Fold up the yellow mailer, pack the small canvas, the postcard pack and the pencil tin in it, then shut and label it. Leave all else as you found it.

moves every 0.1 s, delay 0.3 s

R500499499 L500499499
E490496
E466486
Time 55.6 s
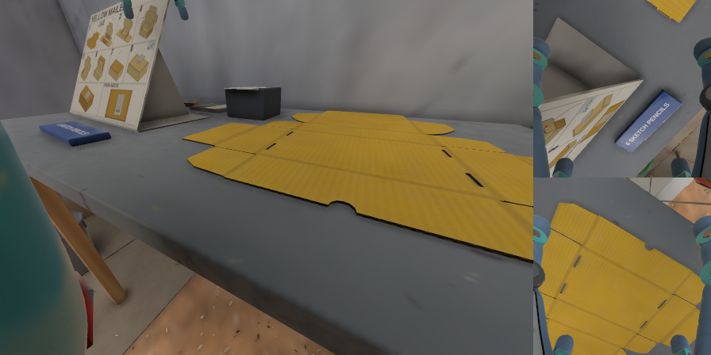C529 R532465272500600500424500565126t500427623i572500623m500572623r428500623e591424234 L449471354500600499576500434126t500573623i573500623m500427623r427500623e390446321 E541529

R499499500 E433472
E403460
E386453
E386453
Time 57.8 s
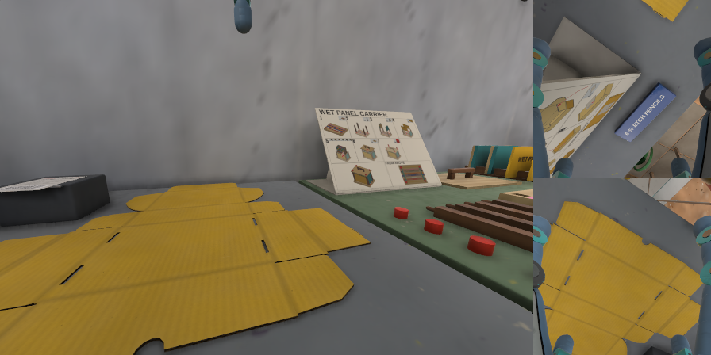C512 R496472281500600501400500500126t500427623i572500623m500572623r428500623e562444296 L380477288500600500600500500126t500573623i573500623m500427623r427500623e357454226 E500512

hold
hold
B497500505
B491500519
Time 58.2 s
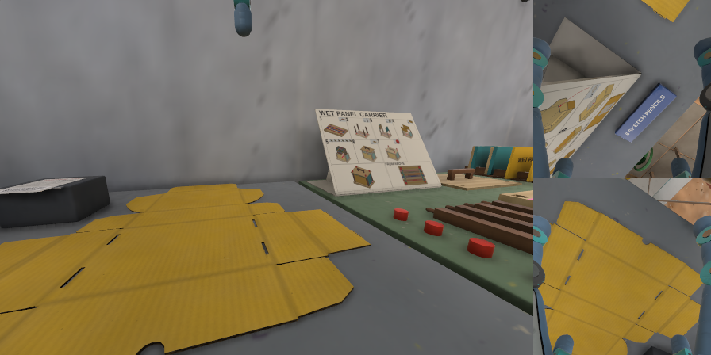C512 R496472281500600500400500500126t500427623i572500623m500572623r428500623e561445297 L380477288500600500600500501126t500573623i573500623m500427623r427500623e357454226 E500512

B483500537
L499498495 B475500551
B471501562
L500498498 B470502569
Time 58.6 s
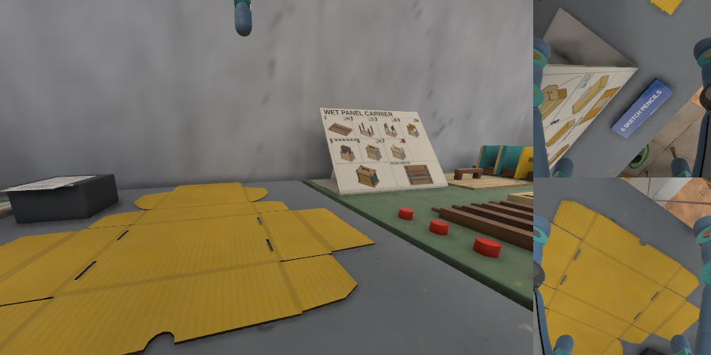C512 R496472282500600500400500500126t500427623i572500623m500572623r428500623e562445296 L380477288500600499600500501126t500573623i573500623m500427623r427500623e357454229 E500512

B472503572
R499499500 B477504567
B484506555
B492507538
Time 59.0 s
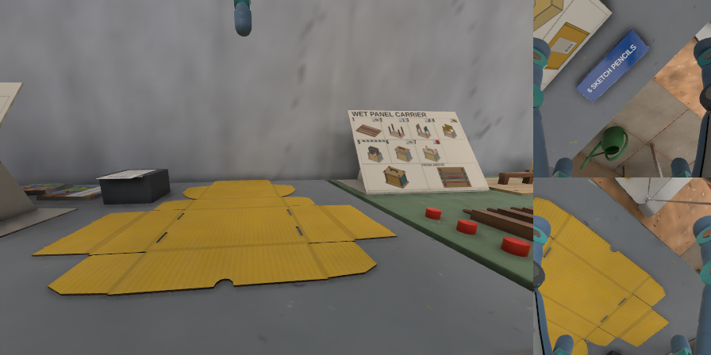C512 R496472281500600500400500500126t500427623i572500623m500572623r428500623e563445297 L380477288500600500600500501126t500573623i573500623m500427623r427500623e357455231 E500512

hold
L501499502
R502499500 L501499501
hold
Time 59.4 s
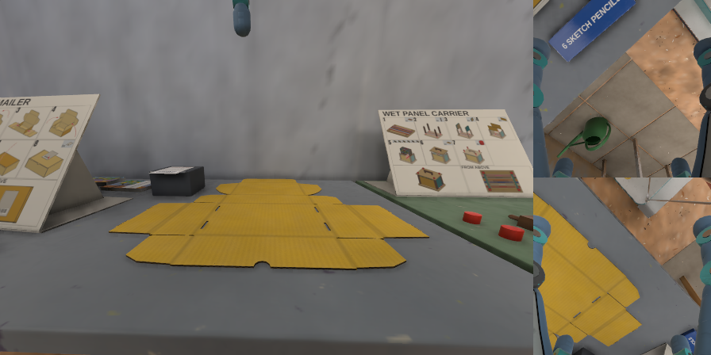C512 R496472281500600501400500500126t500427623i572500623m500572623r428500623e561445296 L380477288500600500600500501126t500573623i573500623m500427623r427500623e357455227 E500512

hold
R500499500
hold
hold
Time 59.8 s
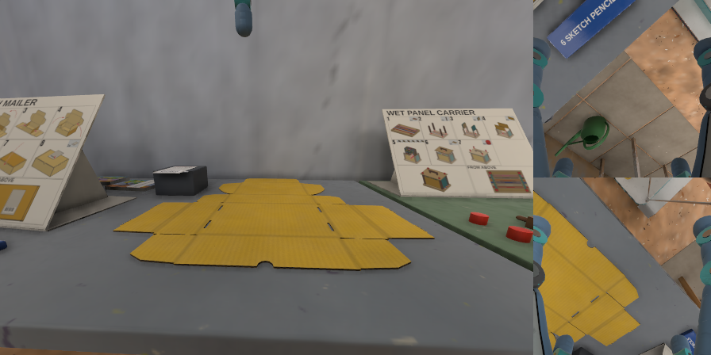C512 R496472282500600501400500500126t500427623i572500623m500572623r428500623e561445297 L380477288500600500600500501126t500573623i573500623m500427623r427500623e357455226 E500512

B500500500
hold
hold
R501500500t500501500i499500500m500499500r501500500 L501501499t500499500i499500500m500501500r501500500e498507503
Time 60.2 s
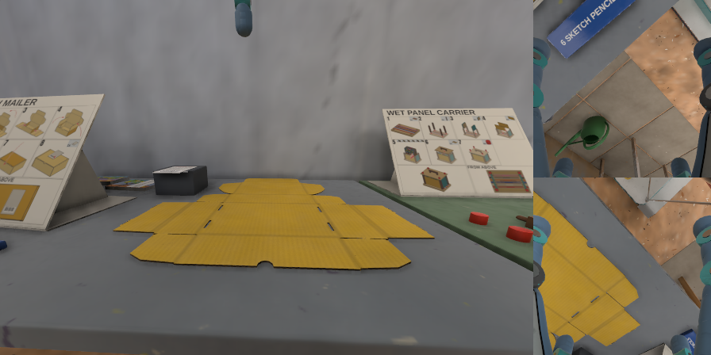C512 R496472282500600500400500500126t500427623i572500623m500572623r428500623e561445297 L380477288500600500600500501126t500573623i573500623m500427623r427500623e357454226 E500512

R503503504500502501500t500509500i491500500m500491500r509500500e508498500 L503511499500501499500t500491500i491500500m500509500r509500500
R505507510499504502500t500512500i488500500m500488500r512500500e516494499 L506523500501503499500t500488500i488500500m500512500r512500500
R508511515499507503500t500511500i489500500m500489500r511500500e523494499 L510536500501504498500t500489500i489500500m500511500r511500500e492532502
R510515518499508504500t500508499i490500499m500490499r510500499e525501501 L515543502501505497500t500492500i489500500m500511500r511500500e493534503
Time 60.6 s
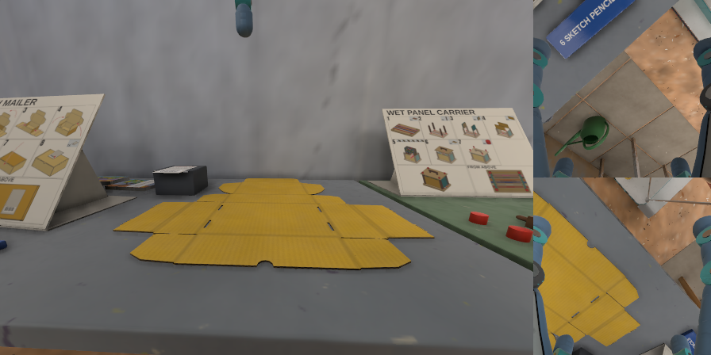C512 R497472282500600500400500500126t500428623i571500623m500571623r429500623e561445297 L380478288500600500600500500126t500572623i572500623m500428623r428500623e357455227 E500512

R510516519498508505500t500506500i489500500m500489500r510500500e523510504 L522537507501507497500t500494500i489500500m500511500r511500500e498514503
R510516519498508504500t500505500i489500500m500489500r511500500 L529525511502508496500t500495500i489500500m500511500r511500500e503488504
R510514518499508504500t500505500i488500500m500488500r512500500 L530517513502508496500t500495500i489500500m500511500r511500500e505475505
R508511513499507503500t500507500i489500500m500489500r511500500 L524511511502506497500t500494500i489500500m500511500r511500500e505486513
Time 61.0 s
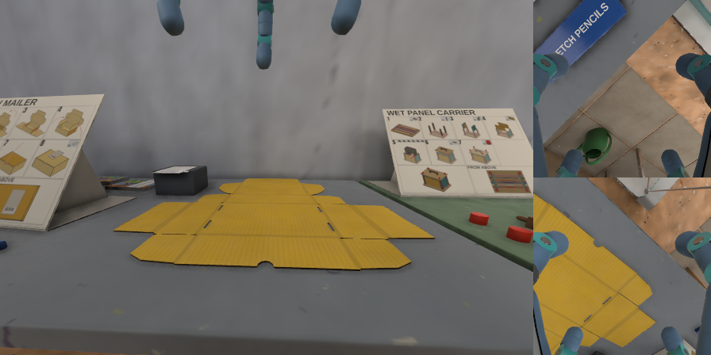C512 R500478289495600499401495510101t500442623i557500623m500557623r443500623e570444297 L386495289504600501600496493102t500558624i557500624m500443624r443500624e354468228 E500512

R506508510499505502500t500508500i489500500m500489500r511500500 L520505510501505497500t500492500i489500500m500511500r511500500
R504507509499504502500t500508500i488500500m500488500r512500500 L518503510501504497500t500491500i488500500m500512500r512500500
R505507509500504502500t500508500i488500500m500488500r512500500 L518502509501504498500t500491500i488500500m500512500r512500500
R506507509500504502500t500509500i487500500m500487500r513500500 L518502508501504498500t500491500i487500500m500513500r513500500
